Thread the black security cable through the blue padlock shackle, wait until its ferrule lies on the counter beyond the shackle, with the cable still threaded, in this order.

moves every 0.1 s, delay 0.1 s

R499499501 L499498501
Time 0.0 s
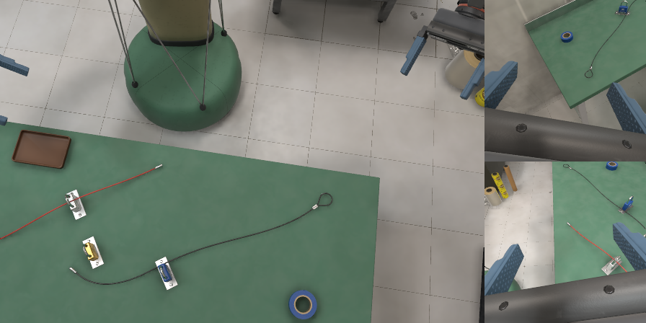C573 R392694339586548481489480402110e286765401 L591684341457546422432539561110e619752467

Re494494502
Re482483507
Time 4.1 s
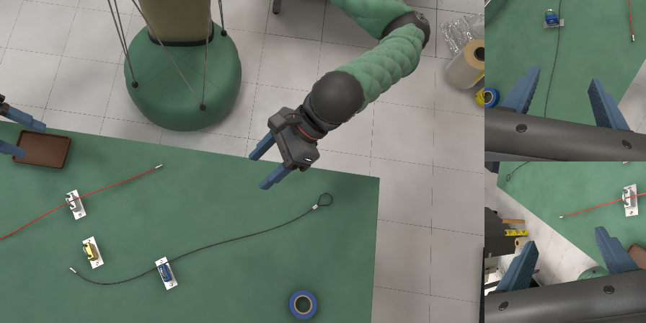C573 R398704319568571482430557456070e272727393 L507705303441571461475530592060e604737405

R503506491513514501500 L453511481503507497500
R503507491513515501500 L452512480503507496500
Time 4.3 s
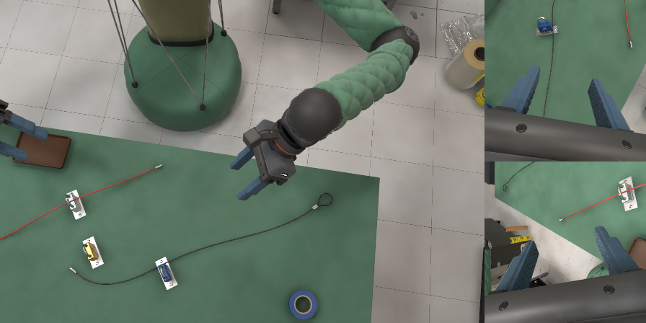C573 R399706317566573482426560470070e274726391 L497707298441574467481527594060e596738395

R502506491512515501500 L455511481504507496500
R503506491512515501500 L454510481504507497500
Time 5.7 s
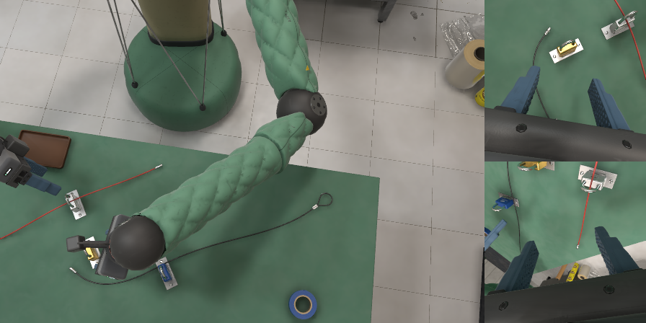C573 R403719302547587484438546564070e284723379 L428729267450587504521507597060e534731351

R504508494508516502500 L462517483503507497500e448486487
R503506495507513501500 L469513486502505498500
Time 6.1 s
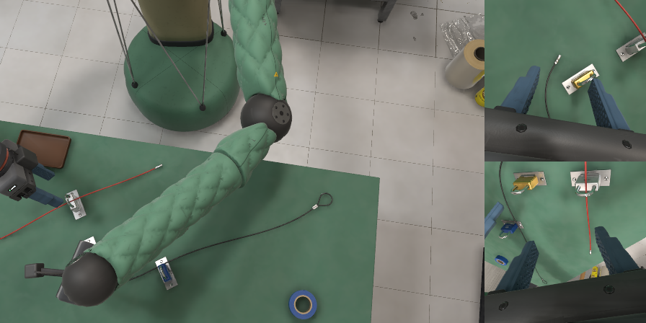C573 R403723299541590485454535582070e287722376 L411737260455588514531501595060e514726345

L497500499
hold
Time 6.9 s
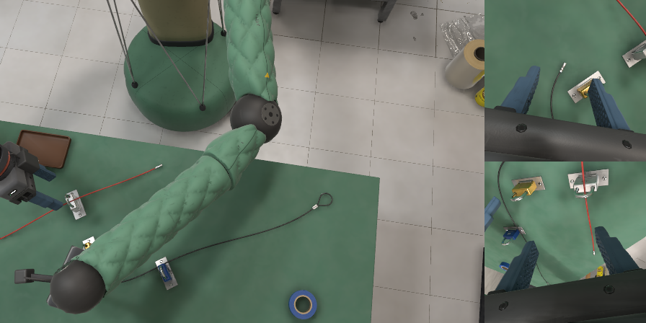C573 R403724298540590485458532585070e288722375 L408738258456588515533500594060e510725344

hold
hold
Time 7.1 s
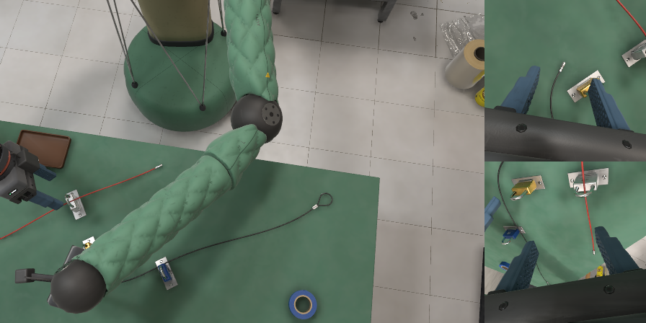C573 R404723299540590485458532585070e288722375 L409738259456588515533500595060e511725344

hold
L502505499500500500464
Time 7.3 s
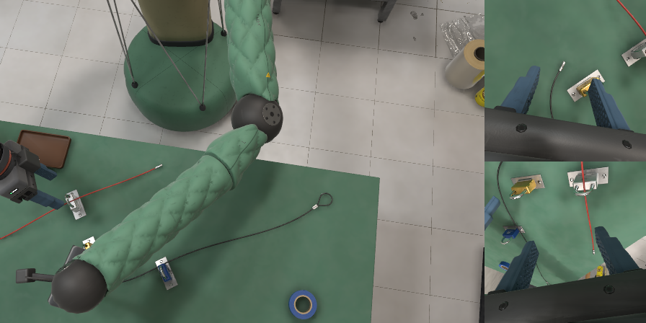C573 R404723299540590485458532585070e288722375 L409738259456588515533500595060e511725345

L505514497
L508526494
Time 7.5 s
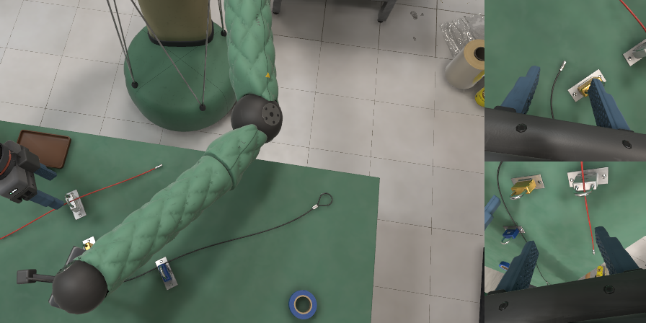C573 R404723299540590485458532585070e288722375 L409740258456588515533500595060e511726345

L511533492
L509533493
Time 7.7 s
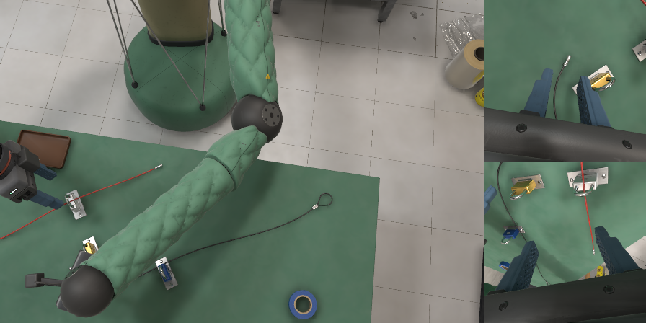C573 R404723299540590485458532585070e288722375 L411746256456588515533500595024e511728345

L506526496
L503519499
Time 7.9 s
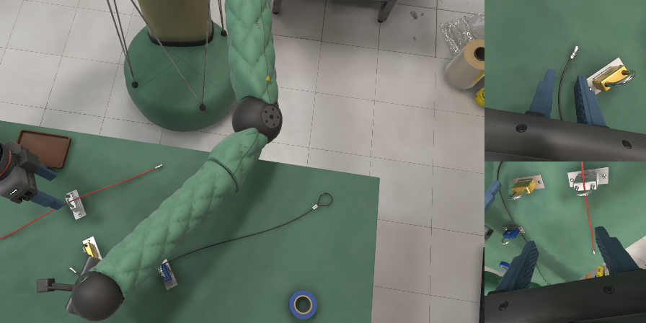C573 R404723299540590485458532585070e288722375 L413753255456588515533500594024e511731346

R501498501 L502512501
L501507501
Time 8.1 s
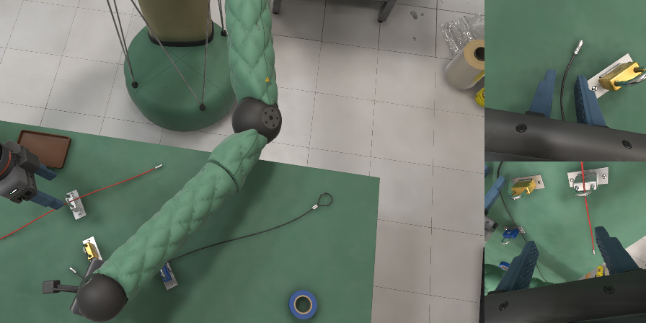C573 R404723299540590485458532585070e288722375 L413757254456588515533500595024e511733347

L501504501
hold
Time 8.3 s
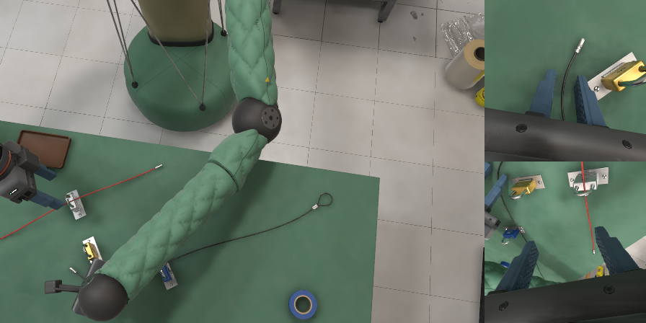C573 R404723299540590485458532585070e288722375 L413759254456588515533500595024e511735347

hold
L501500501500500500476
hold
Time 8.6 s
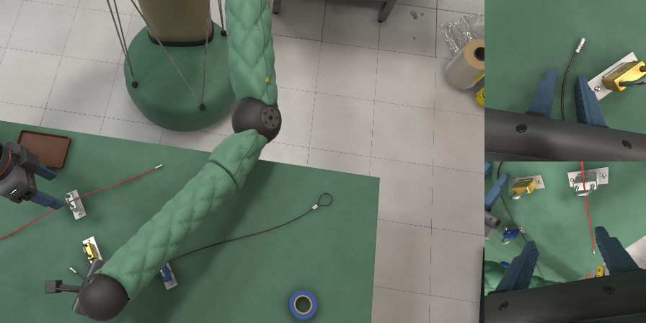C573 R404723299540590485458532585070e288722375 L413759254456588515533500595024e511735347

hold
hold
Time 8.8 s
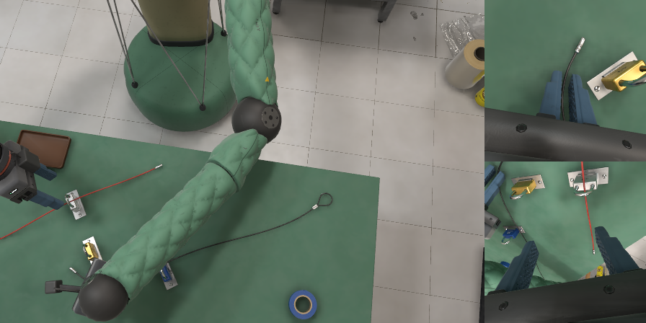C573 R404723299540590485458532585070e288722375 L413759254456588515533500595002e511735347

hold
hold
L501495502500499500500e494495498
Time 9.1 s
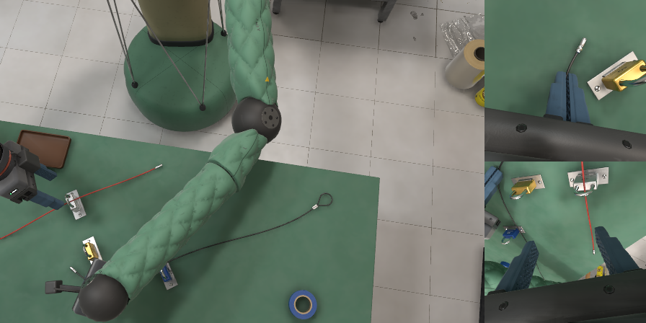C573 R404723299540590485458532585070e288722375 L413759254456588515533500594001e511735347

L501486501500498500500e495491497
R504499498 L505473501500497500500e497487496
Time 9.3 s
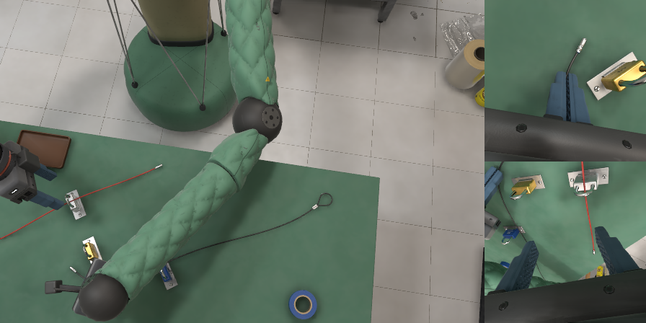C573 R404723299540590485458532585070e288722375 L413758254456588515532500595001e511734347

R509499493 L510463502499495500500e503487497
R516501484 L523463505499492501500e517492500
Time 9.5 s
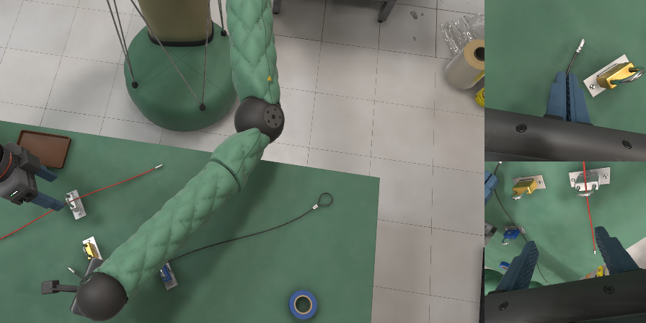C573 R405724298540590485458532585070e289722375 L414752254456589514529500596001e512732346

R522503476 L538474510499488501500e534502506
R527504471 L549483512500486500500
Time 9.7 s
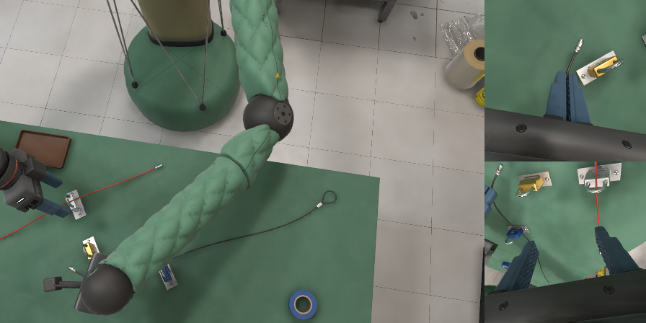C573 R408724294540590486458532585070e292722372 L420745255454589510523501597001e518730347

R529505469 L554487514500485500500
R528507471 L553488515499486500500
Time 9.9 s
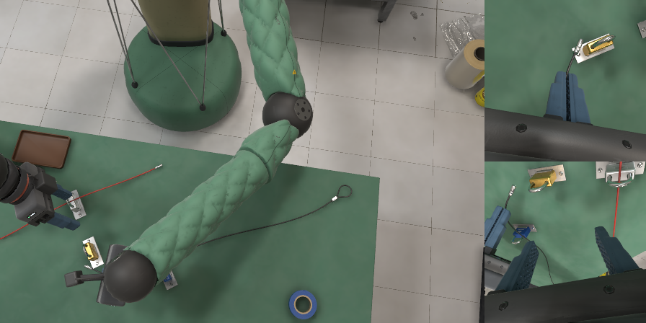C573 R414725287540591486458532585070e298722367 L431742258454589504512501599001e529732349

R528507472 L553488515499485500500
R528507474 L553488515499485500500e545505520
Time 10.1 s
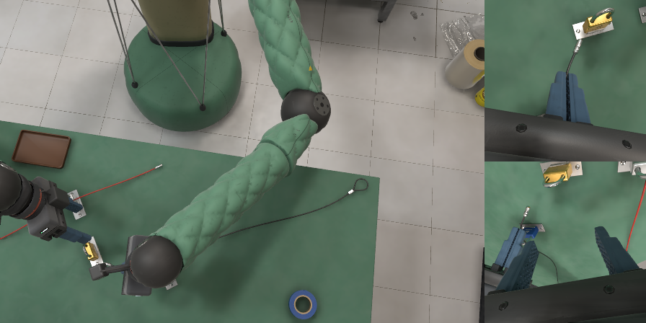C573 R420727280540591486458532585070e304722363 L442740261454589498501503600001e539734353

R529509476 L554488515499485500500
R529510478 L554488515500485500500
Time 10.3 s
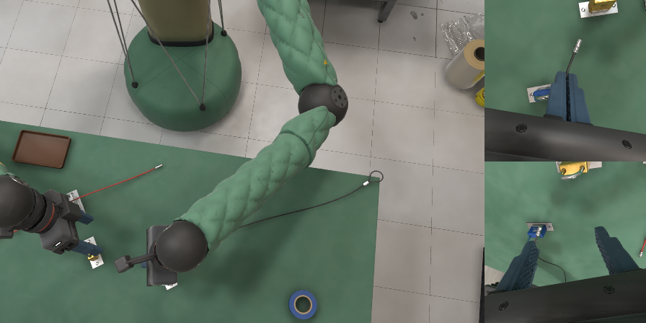C573 R426729275540591486458532585070e311722359 L453738264454589492490504599001e550735358

R529510479 L554489515500485500500
R528509480 L547493512499485500500
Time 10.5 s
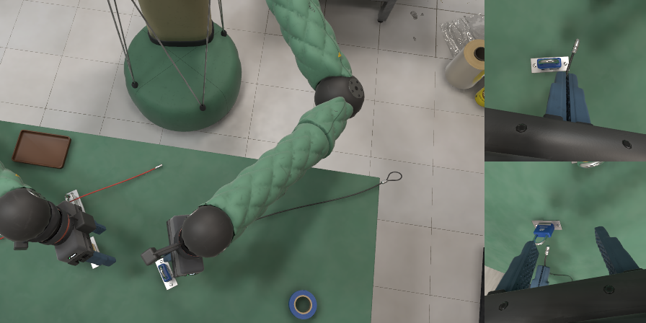C573 R432732270540591486457532585070e317722356 L465736267455588487478504598001e560736363

R527510481 L535501507499484500500
R524509483 L517508502499486500500
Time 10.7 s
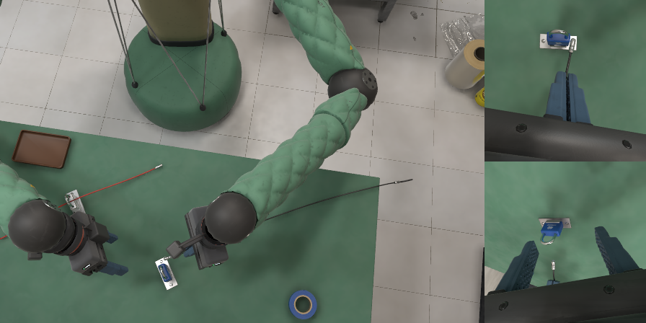C573 R439734265540591486458532585070e324722353 L474735269457588481467505594001e569736369

R518507486 L500512497499490499500e499505501
R511503491 L492511496500494499500
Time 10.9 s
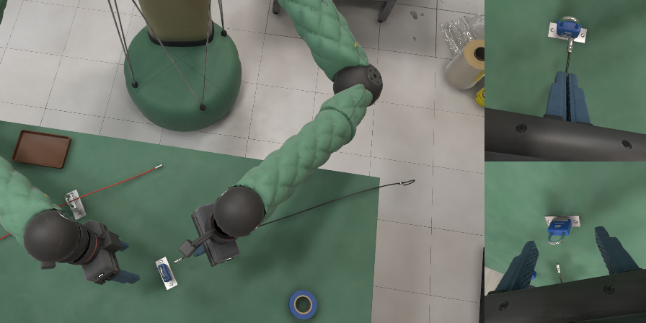C573 R444736262540591486458532585070e330723351 L477737269459588476459505591001e572738372

L493504498
R500498501
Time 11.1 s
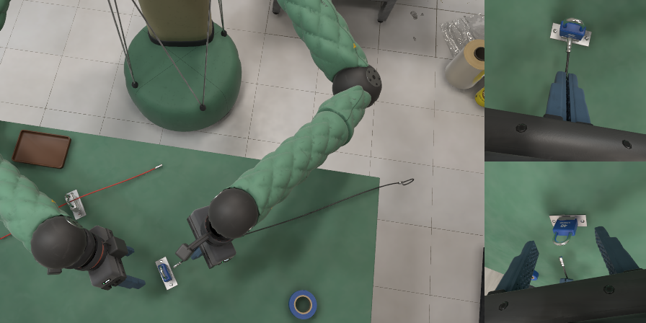C573 R446737260540591486458532585070e333723350 L475740267460588475455505589001e572738372

hold
L500498502
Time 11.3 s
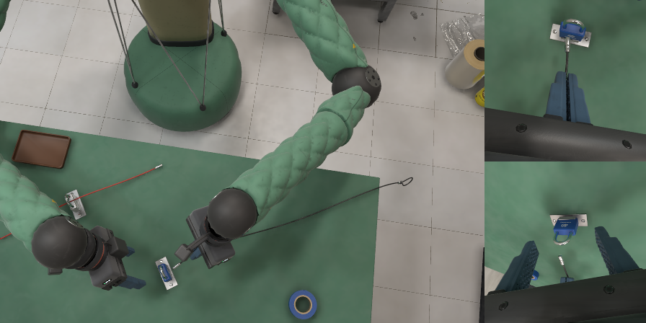C573 R446737260540591485458532585070e333723350 L475740268461588475455505589001e572738372

R499499501
hold
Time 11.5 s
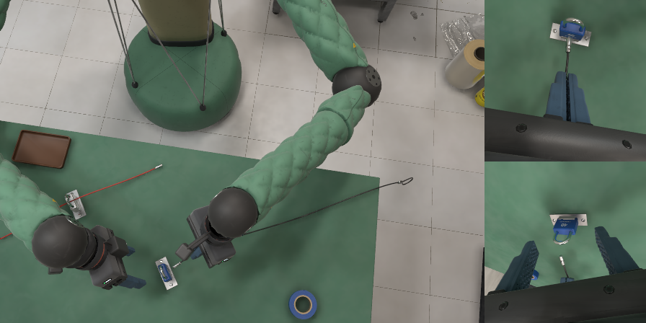C573 R446737260540591485458532585070e333723350 L476740268460588475455505589001e572738372

R498499501 L497499501
R496499501 L496498501
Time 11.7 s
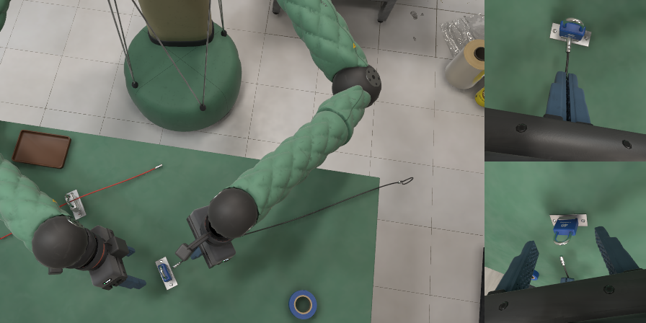C573 R446737260540591485458532585070e333723350 L475740268460588475455505589001e572738372

L497498501
hold
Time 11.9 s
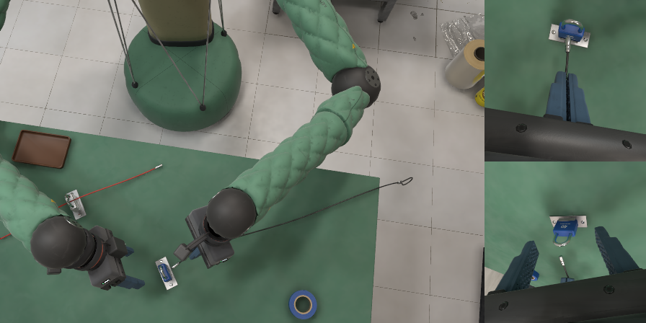C573 R445738260540591485458532585070e333723350 L475740268460588475455505589001e571738371

hold
hold
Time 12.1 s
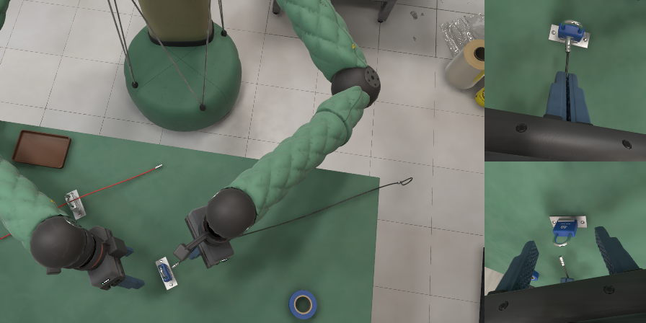C573 R445738260540591485458532585070e333723350 L475740268460588475455505589001e571738371

hold
L495504501
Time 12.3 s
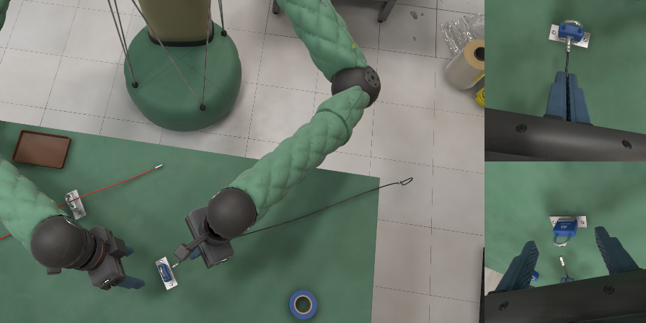C573 R445738260540591485458532585070e333723350 L475740268460588475455505589001e571738371

L491510501
L488510498
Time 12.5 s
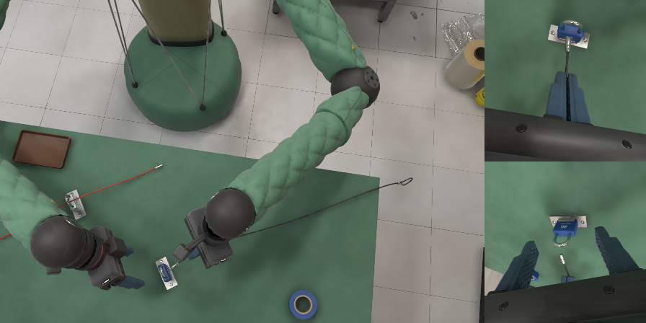C573 R445737260540591485458532585070e333723350 L474742268460588475455505589001e571739371

R500499501500500499464 L486506495
R503504499 L485503494
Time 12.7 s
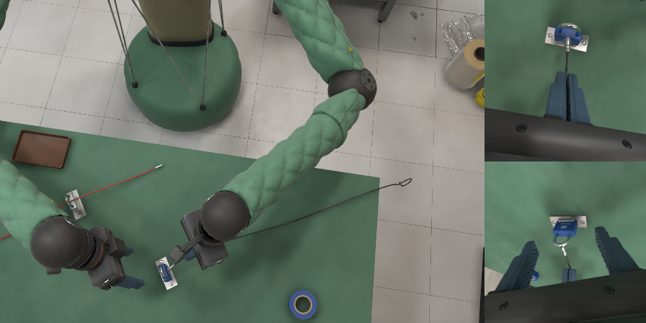C573 R445738260540590485458532585070e333723350 L471744267460588475455505589001e569740371

R506511496 L486503493
R510517493 L487503493
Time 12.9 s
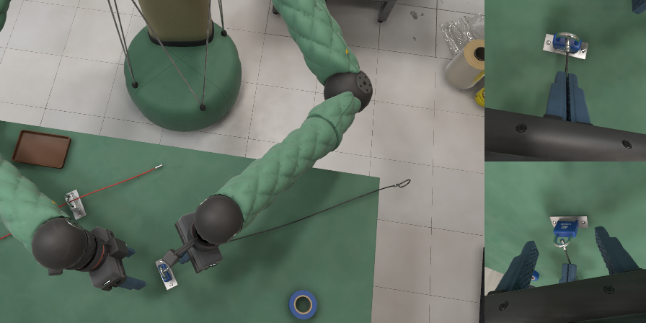C573 R446739259541590485458533585070e333723350 L468745265460588475455505589001e567741369

R512520492 L487505492
R511520493 L488506493
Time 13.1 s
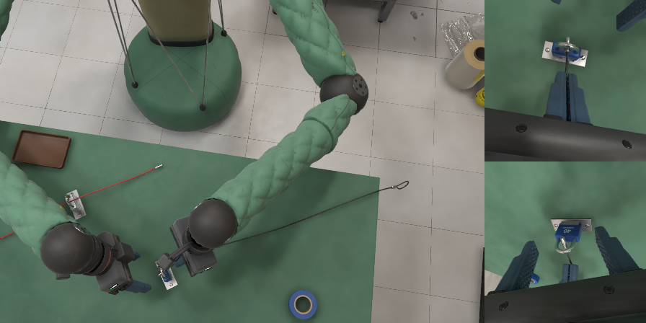C573 R449743257541590486458532585067e336725349 L466746263460588475455505589001e565741368

R509518495499501500472 L488505495
R508515497 L492502498
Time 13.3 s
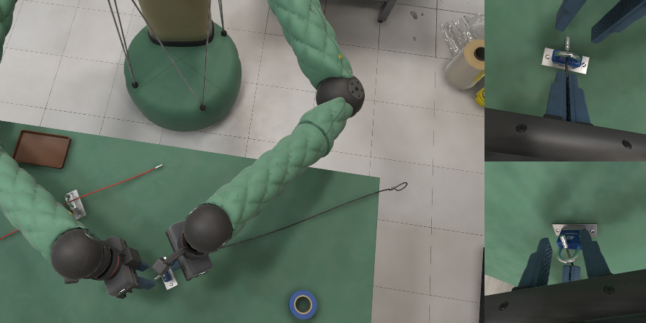C573 R451748256540590486458532585028e338726349 L463748262460588475456505589001e562741367

R505511499
R502505500
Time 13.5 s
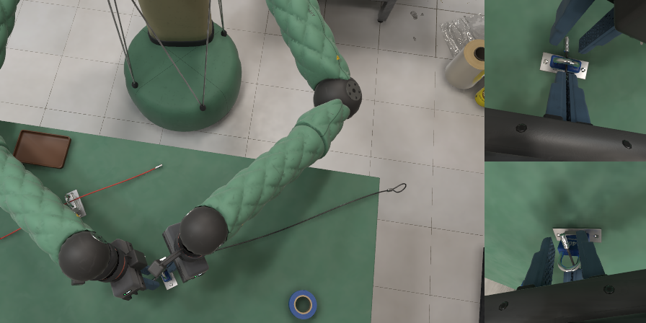C573 R453751255540590485459533585028e340728349 L462749261460588475455505589001e561742366

hold
hold
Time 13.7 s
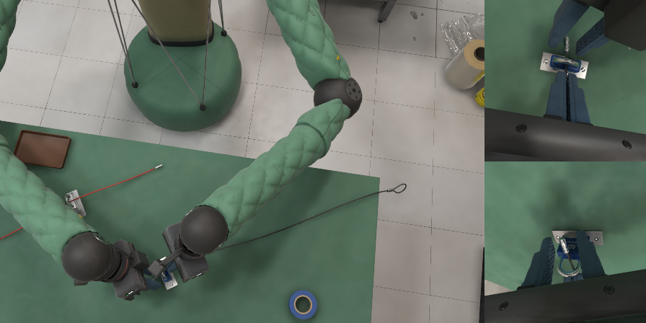C573 R453753255540590485459533585028e341729349 L462748261460588475455505589001e561742366

hold
hold
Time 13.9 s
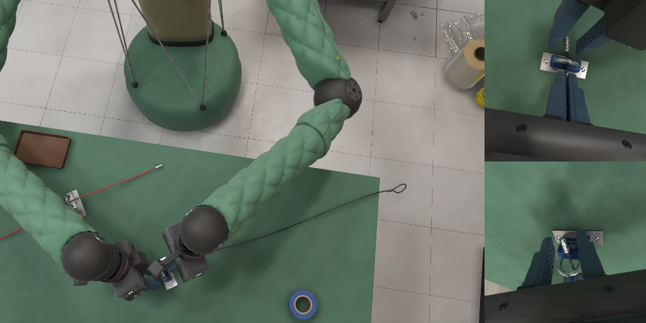C573 R453752255540590485459533585028e341729349 L462748261460588475455505589001e561742366

hold
R501498501 L500497501
hold
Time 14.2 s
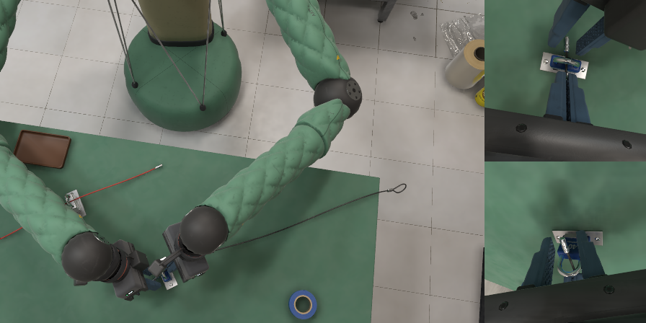C573 R453753255540590485459533585028e341729349 L462748261460588475455505589001e561742366

hold
hold
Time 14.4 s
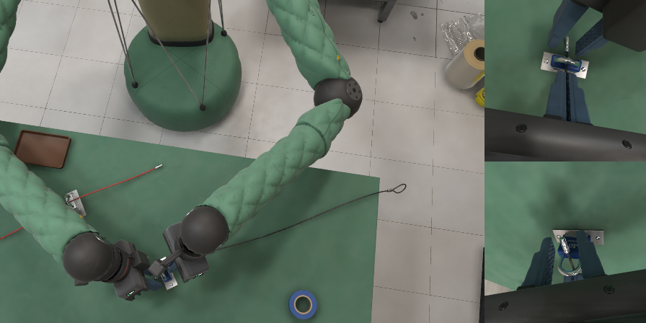C573 R453752255540590485459533585028e341729349 L462748261460588475455505589001e561742366

hold
R499498502500500500472
